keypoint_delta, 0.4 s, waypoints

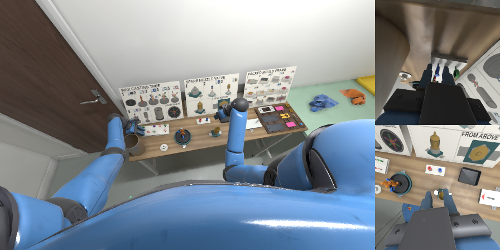R 196 657 454, -21 91 36, 87 0 50, 30. L -336 837 432, 50 86 6, -11 0 99, 27. Base. Camera 875, 0 86 51, 100 0 0

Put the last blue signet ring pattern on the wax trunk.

R500500500 L501500501502500473496500525 B500500500
